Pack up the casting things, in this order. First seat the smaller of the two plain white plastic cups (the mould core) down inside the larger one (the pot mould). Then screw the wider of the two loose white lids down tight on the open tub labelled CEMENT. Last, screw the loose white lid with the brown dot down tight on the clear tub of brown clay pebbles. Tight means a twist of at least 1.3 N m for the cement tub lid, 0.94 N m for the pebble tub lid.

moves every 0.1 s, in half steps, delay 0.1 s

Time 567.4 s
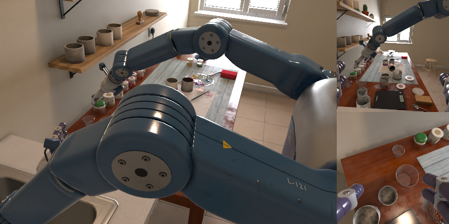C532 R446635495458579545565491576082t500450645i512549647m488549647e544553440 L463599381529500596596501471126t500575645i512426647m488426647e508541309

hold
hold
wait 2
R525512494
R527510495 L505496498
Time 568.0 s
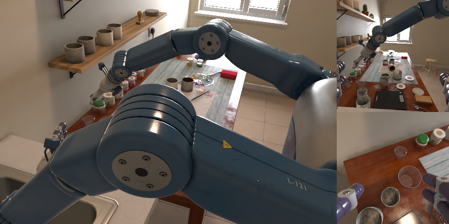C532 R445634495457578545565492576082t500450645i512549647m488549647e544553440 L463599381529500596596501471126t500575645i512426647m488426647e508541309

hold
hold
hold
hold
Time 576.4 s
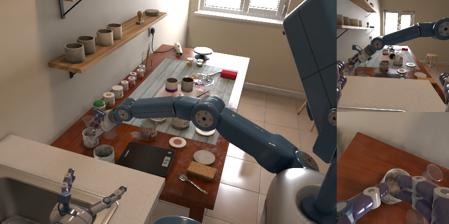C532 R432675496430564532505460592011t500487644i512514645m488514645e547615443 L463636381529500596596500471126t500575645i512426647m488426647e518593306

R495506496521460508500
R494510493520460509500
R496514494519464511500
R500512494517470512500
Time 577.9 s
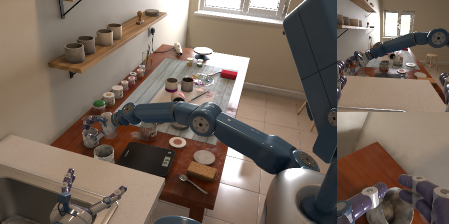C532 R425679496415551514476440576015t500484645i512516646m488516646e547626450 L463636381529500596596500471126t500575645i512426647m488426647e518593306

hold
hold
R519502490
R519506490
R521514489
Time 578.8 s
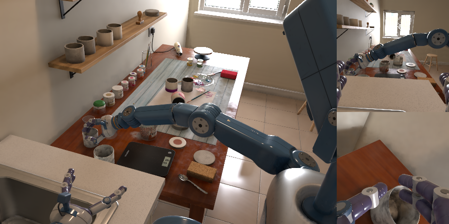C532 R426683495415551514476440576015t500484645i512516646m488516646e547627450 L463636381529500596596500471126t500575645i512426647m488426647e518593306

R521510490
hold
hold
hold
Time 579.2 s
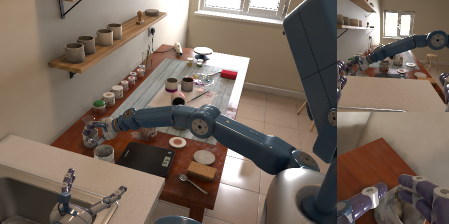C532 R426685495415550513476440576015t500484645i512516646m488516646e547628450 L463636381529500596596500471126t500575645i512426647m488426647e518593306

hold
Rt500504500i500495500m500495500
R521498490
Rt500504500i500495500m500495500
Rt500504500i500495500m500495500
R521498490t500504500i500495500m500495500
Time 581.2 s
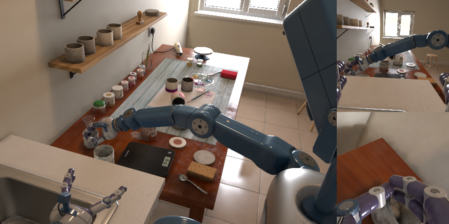C532 R426685495415550513476440576000t500493644i512504645m488506647e547628450 L463636381529500596596500471126t500575645i512426647m488426647e518593306

Rt500493501i500509501m500507500
Rt500496501
hold
hold
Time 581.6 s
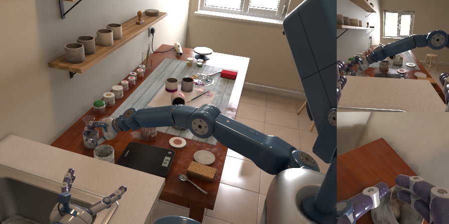C532 R426685495415550513476440576012t500485645i512512646m488514646e547628450 L463636381529500596596500471126t500575645i512426647m488426647e518593306

R521500490502498501500
R519502490506496500500
R519506490511494500500
R519506490511494500500
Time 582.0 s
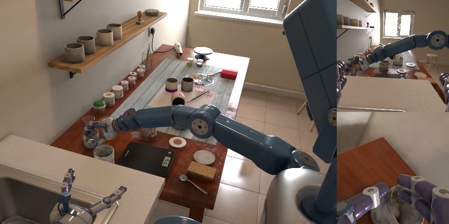C532 R426686495415550513474438574013t500485645i512514646m488515646e547628450 L463636381529500596596500471126t500575645i512426647m488426647e518593306

R521506490511494500500
R521504490
hold
hold
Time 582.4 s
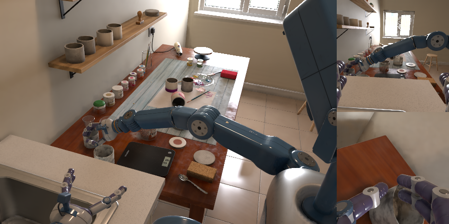C532 R426687495415550513471434569013t500485645i512514646m488515646e546629450 L463636381529500596596500471126t500575645i512426647m488426647e518593306

hold
Rt500505500i500496500m500495500
hold
Rt500505500
Rt500505500i500496500m500495500
Rt500505500i500496500m500495500
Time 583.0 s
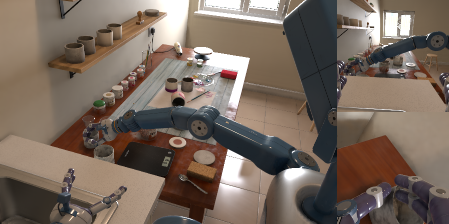C532 R426687495415550513471434569004t500490645i512510646m488510646e546629450 L463636381529500596596500471126t500575645i512426647m488426647e518593306

Rt500505500m500495500
Rt500501500i500496500m500496500
Rt500503499i500499500m500498499
Rt500507496i500496498m500494497
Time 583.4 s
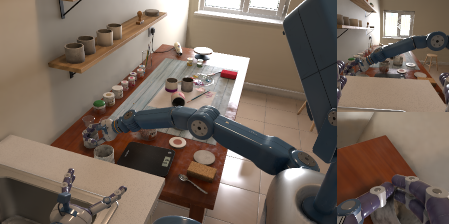C532 R426687495415550513471434569000t500493646i512506646m488507647e546629450 L463636381529500596596500471126t500575645i512426647m488426647e518593306

Rt500512493i500494496m500491495
Rt500512493i500493496m500490495
R521496490t500511495
R521490490i500495498
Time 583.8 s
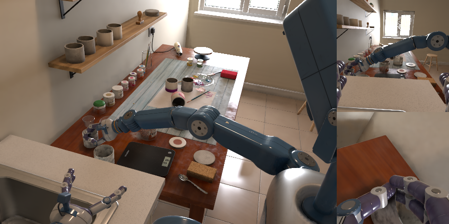C532 R426687495415550513471434569000t500496644i512503644m488506646e546629450 L463636381529500596596500471126t500575645i512426647m488426647e518593306

R521480489m500490495
R521470489
R521456489m500489495
R522446487
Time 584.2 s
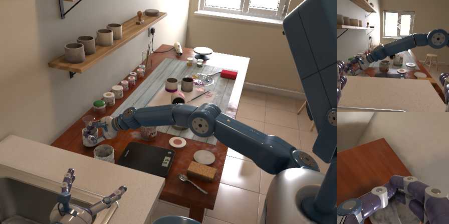C532 R426683495415550513472434569000t500496644i512504644m488506646e547627450 L463636381529500596596500471126t500575645i512426647m488426647e518593306

R523436485
R524432481
R528438476501498503500
R533450467501494503500
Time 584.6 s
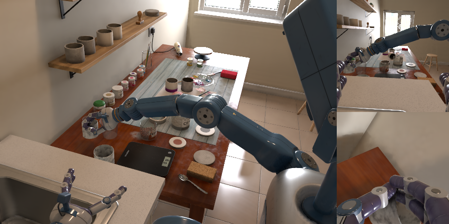C532 R427670493414550513472434569000t500496644i512504644m488506646e550617449 L463636381529500596596500471126t500575645i512426647m488426647e518593306

R541466458499490502500
R547480447500488500500
R552492440500486500500
R550500438499484502500
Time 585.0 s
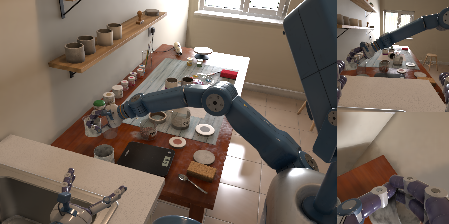C532 R434663485414550508468433567000t500496644i512504644m488506646e556604447 L463636381529500596596500471126t500575645i512426647m488426647e518593306

R550504439499484502500
R543504447500486500500
R537504458500490500500
R526504469500492500500
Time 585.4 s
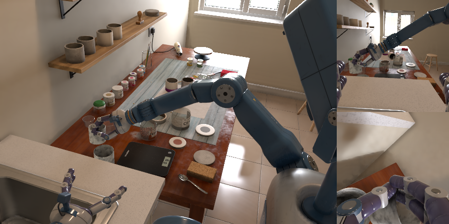C532 R442664473413549499461433563000t500496644i512504644m488506646e562595446 L463636381529500596596500471126t500575645i512426647m488426647e518593306

R518502481
hold
hold
hold
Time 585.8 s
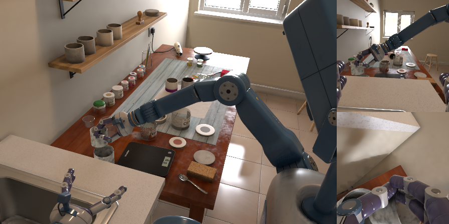C532 R444664471413549497460433563000t500496644i512504644m488506646e564593445 L463636381529500596596500471126t500575645i512426647m488426647e518593306

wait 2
R505502498
hold
R505500498t500509496
hold
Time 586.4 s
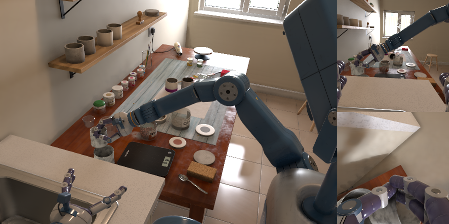C532 R444664471413549497460433563000t500496644i512504644m488506646e563593445 L463636381529500596596500471126t500575645i512426647m488426647e518593306

hold
R512500491502500501500
R516502485504500501500
R522504474508500503500
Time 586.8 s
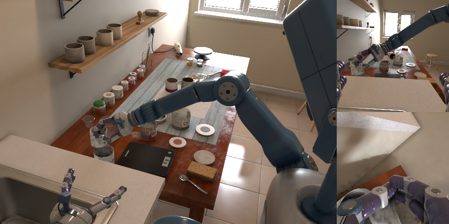C532 R444664470413549497460433562000t500496645i512504644m488506646e564593445 L463636381529500596596500471126t500575645i512426647m488426647e518593306

R525508467509500503500
R525514467509500503500
R523520472508500503500
R518532479
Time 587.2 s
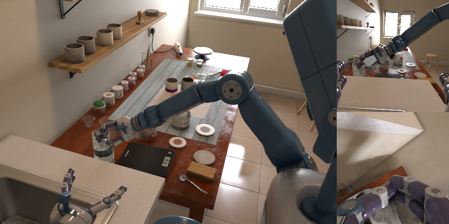C532 R447666465412548500461429558000t500496645i512504644m488506646e565590442 L463636381529500596596500471126t500575645i512426647m488426647e518593306

R511540487502500501500
R507546494
R506546496
R505538498499500502500
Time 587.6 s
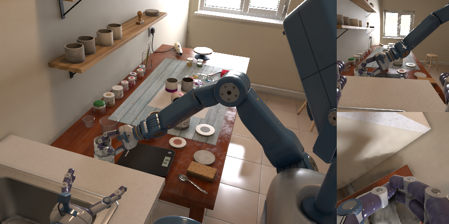C532 R449674463412548501461427557000t500496645i512504644m488506646e562592441 L463636381529500596596500471126t500575645i512426647m488426647e518593306

R505530498
R505520498
R506512496m500488494
hold
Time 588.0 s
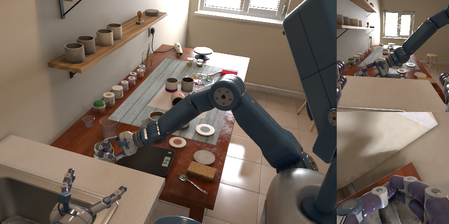C532 R449680463412547501462427557000t500496645i512504644m488506646e559595442 L463636381529500596596500471126t500575645i512426647m488426647e518593306

hold
R505498498
hold
Rt500506497i500496498m500491496
R505498498t500502499i500499500m500497499
Rt500499500i500501500m500501500
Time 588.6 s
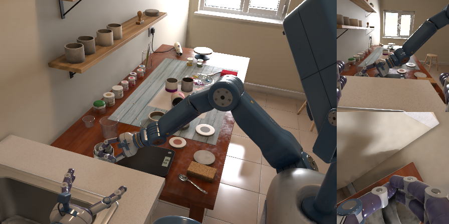C532 R449681463412547501462427557000t500496645i512504644m488506646e559596442 L463636381529500596596500471126t500575645i512426647m488426647e518593306

R505496498t500497500i500503500m500503500
Rt500495500i500505500m500505500
R505498498t500483500i500518501m500515499
Rt500467499i500529502m500532499
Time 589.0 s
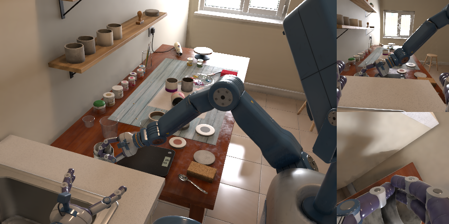C532 R449681463412547501462427557000t500493645i512506645m488509646e559595442 L463636381529500596596500471126t500575645i512426647m488426647e518593306

Rt500458499i500536502m500536500
Rt500460499i500535502m500535501
Rt500469500i500534500m500527500
Rt500482501m500520500
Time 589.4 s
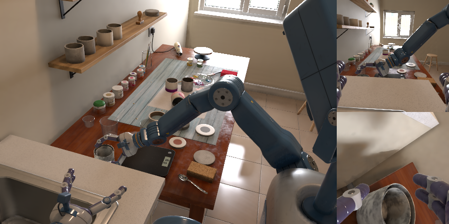C532 R449681463412547501462427557074t500452645i512541648m488544647e559596442 L463636381529500596596500471126t500575645i512426647m488426647e518593306

Rt500493500
Rt500498501
Rt500499500
Rt500499500
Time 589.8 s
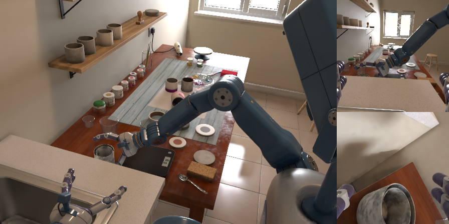C532 R449681463412547501462427557111t500436645i512563647m488564647e559596442 L463636381529500596596500471126t500575645i512426647m488426647e518593306

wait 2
R505498498
R505496498
R505494498
R505492498
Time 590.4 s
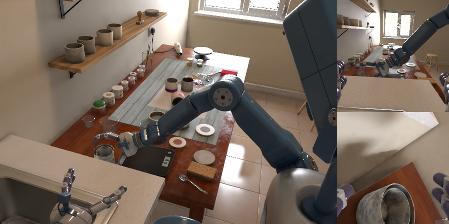C532 R449680463412547501462427557112t500435645i512564647m488564647e559595442 L463636381529500596596500471126t500575645i512426647m488426647e518593306

R505486498
R508484496
R508488496
hold
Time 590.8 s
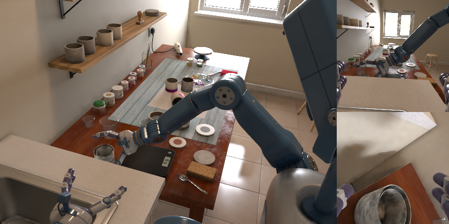C532 R449678463412547501462427557112t500435645i512564647m488564647e560594442 L463636381529500596596500471126t500575645i512426647m488426647e518593306

hold
hold
R505496498
R505492498
R505486498e475518499 L503500497e472528518
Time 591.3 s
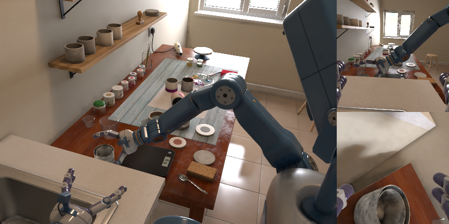C532 R449678463412547501462427557112t500435645i512564647m488564647e561594442 L463636381529500596596500471126t500575645i512426647m488426647e518593306

R505480498e475510499 Le470524519
R505474498e473504499 Le467520520
R506470496e473500499 Le467518520
R505464498e473494499 Le465514521
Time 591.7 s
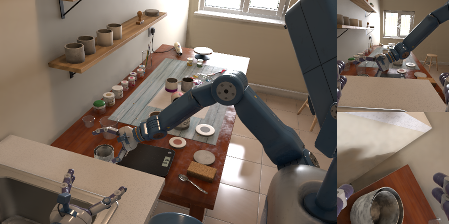C532 R449673463412547501462427557112t500435645i512564647m488564647e561590442 L463636381529500596596500471126t500575645i512426647m488426647e516591306

R505460498e473490499 L504500499e465514521
R505458498e475488499 Le465514521
R506456496e475486499 Le465514521
R508456496e475486499 Le465514521
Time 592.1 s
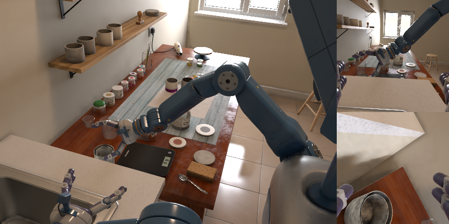C532 R449665463412547501462427557112t500435645i512564647m488564647e561582442 L463636381529500596596500471126t500575645i512426647m488426647e514587307

R508456496e472486500 Le467516520
R505456498e472488500 Le467518520
R505460498e472492500 L503498497e469520521
R505466498e472496500 Le472522519
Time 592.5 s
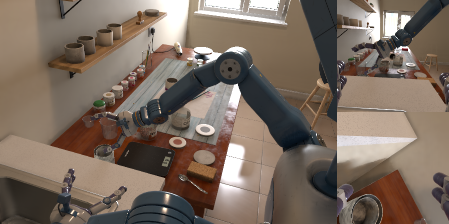C532 R449656463412547501462427557112t500435645i512564647m488564647e561573442 L463636381529500596596500471126t500575645i512426647m488426647e511583308

R505468498e473500499 Le474524518
R505472498e473506499 Le476526519
R508480496e473512499 L504496499
R508484496e473516499
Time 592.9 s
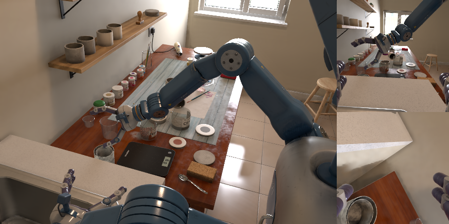C532 R449650463412547501462427557112t500435645i512564647m488564647e561566442 L463636381529500596596500471126t500575645i512426647m488426647e508580309

hold
R505496498
hold
hold
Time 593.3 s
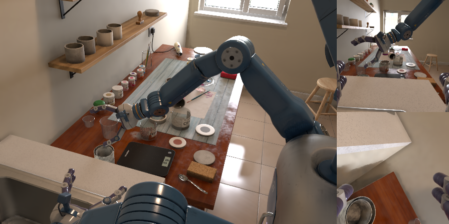C532 R449649463412547501462427557112t500435645i512564647m488564647e561564442 L463636381529500596596500471126t500575645i512426647m488426647e508579309

hold
R508498496496500501500 Lt500495500i500505500m500505500
R512496496490500498500
R517494495480500497500 Lt500495500i500505500m500505500
R523494496472498494500 Lt500496500i500504500m500504500
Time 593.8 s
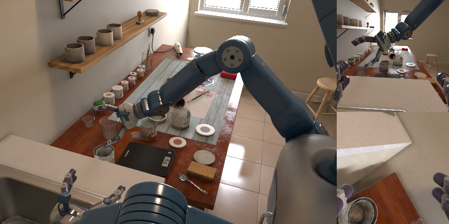C532 R450648462412548498461431561112t500435645i512564647m488564647e562564442 L463636381529500596596500471123t500571646i512431647m488431647e508579309

R529494496465498491500 Lt500496500i500505500m500505500
R534496495459500489500
R539500497459502485500 Lt500501500i500499500m500499500
R542506501460504481500 Lt500495502i500504501m500504501
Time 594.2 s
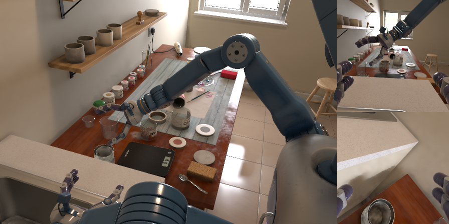C532 R454648462415551485457451576112t500435645i512564647m488564647e566564448 L463636381529500596596500471113t500566646i512436647m488436647e508579309

R547508504460506477500 Lt500499500i500501500m500501500
R552512508463508474500 Lt500494501i500505501m500505501
R557518514467510469500 Lt500489501i500509501m500509501
R559522519469512467500 Lt500499500i500501500m500501500
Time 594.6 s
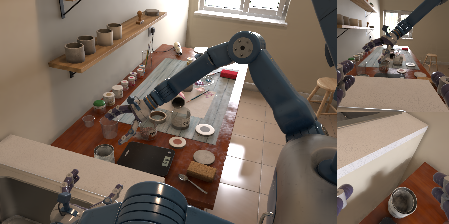C532 R464650463423559474455481587112t500435645i512564647m488564647e572564455 L463636381529500596596500471107t500563647i512438648m488438648e508579309

R561524526473516464500 Lt500504499i500496499m500496499
R563526532475520463500 Lt500507498
R565528537480524461500
R569530544485528460500
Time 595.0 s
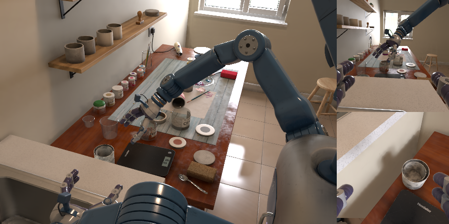C532 R476656468436570469465509593112t500435645i512564647m488564647e578565461 L463636381529500596596500471110t500564646i512437647m488437647e508579309

R573530552489532460500
R572530558491536461500 L503498499
R574528565495540462500 L503500510
R574528572499542463500 L503502522
